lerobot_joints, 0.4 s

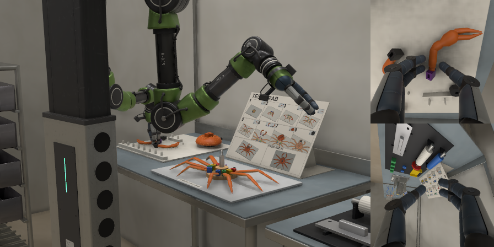R joints 62 -6 138 -40 -86 -90, 227 -641 1197, 34 -62 -70, 86 50 -3, 25, tips 0 -21 145, 12 20 147, -12 21 147. L joints 16 10 81 -27 -66 -123, 544 393 907, 3 -9 -100, 40 91 -7, 26, tips 0 22 146, 12 -21 147, -12 -21 147. Torso joints 787. Base. Camera -1056 -1441 1436, 69 70 -18, 71 -70 -2
{"right_j1.pos": 62.0, "right_j2.pos": -6.1, "right_j3.pos": 138.0, "right_j4.pos": -39.8, "right_j5.pos": -85.5, "right_j6.pos": -90.0, "right_grip.pos": 20, "right_thumb_x.pos": 0.0, "right_thumb_y.pos": -21.3, "right_thumb_z.pos": 145.5, "right_index_x.pos": 11.5, "right_index_y.pos": 20.4, "right_index_z.pos": 146.7, "right_middle_x.pos": -11.5, "right_middle_y.pos": 20.9, "right_middle_z.pos": 146.9, "left_j1.pos": 16.5, "left_j2.pos": 10.2, "left_j3.pos": 80.8, "left_j4.pos": -27.4, "left_j5.pos": -66.2, "left_j6.pos": -123.3, "left_grip.pos": 21, "left_thumb_x.pos": 0.0, "left_thumb_y.pos": 22.0, "left_thumb_z.pos": 145.7, "left_index_x.pos": 11.5, "left_index_y.pos": -21.0, "left_index_z.pos": 146.8, "left_middle_x.pos": -11.5, "left_middle_y.pos": -21.2, "left_middle_z.pos": 146.9, "t1.pos": 787.2, "forward.pos": 0.0, "left.pos": 0.0, "turn_left.pos": 0.0}

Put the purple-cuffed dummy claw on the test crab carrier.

{"right_j1.pos": 61.9, "right_j2.pos": -6.1, "right_j3.pos": 137.9, "right_j4.pos": -39.8, "right_j5.pos": -85.6, "right_j6.pos": -90.0, "right_grip.pos": 20, "right_thumb_x.pos": 0.0, "right_thumb_y.pos": -21.0, "right_thumb_z.pos": 144.8, "right_index_x.pos": 11.5, "right_index_y.pos": 20.9, "right_index_z.pos": 146.7, "right_middle_x.pos": -11.5, "right_middle_y.pos": 21.0, "right_middle_z.pos": 146.8, "left_j1.pos": 16.4, "left_j2.pos": 10.4, "left_j3.pos": 80.3, "left_j4.pos": -27.4, "left_j5.pos": -66.2, "left_j6.pos": -123.2, "left_grip.pos": 12, "left_thumb_x.pos": 0.0, "left_thumb_y.pos": 17.0, "left_thumb_z.pos": 145.7, "left_index_x.pos": 11.5, "left_index_y.pos": -16.0, "left_index_z.pos": 146.8, "left_middle_x.pos": -11.5, "left_middle_y.pos": -15.2, "left_middle_z.pos": 146.9, "t1.pos": 787.1, "forward.pos": -0.1, "left.pos": -0.2, "turn_left.pos": 0.0}
